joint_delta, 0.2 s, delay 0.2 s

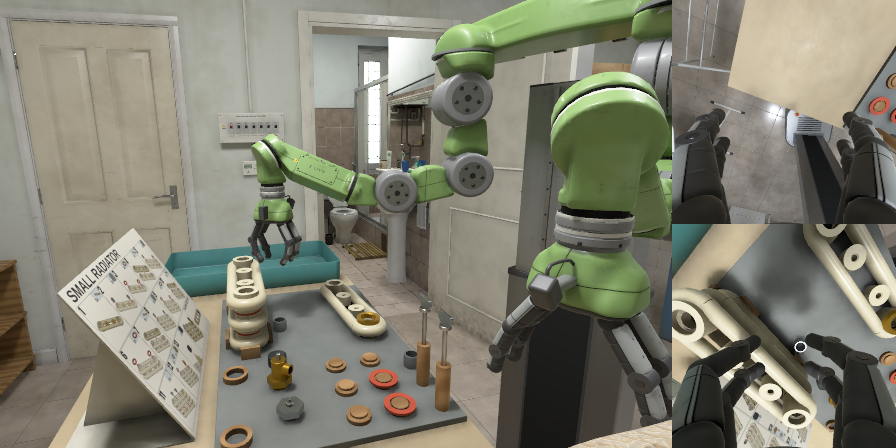R joints 36 -7 72 49 118 150 -39, 442 -455 175, 0 0 -100, -52 85 0, 49, tips 18 -33 147, 18 32 147, -18 32 147, -18 -32 147. L joints 8 -27 95 49 68 -158 150, 460 252 211, 0 0 -100, 0 -100 0, 126, tips 18 74 147, 18 -74 147, -18 -74 147, -18 74 147. Torso joints 834. Base. Camera 849 405 458, -55 -81 -21, -82 57 -2

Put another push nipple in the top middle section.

R451448400626540449874495t500503500i500498500m500498500r500501500 L500500498502499501499500 B500500500
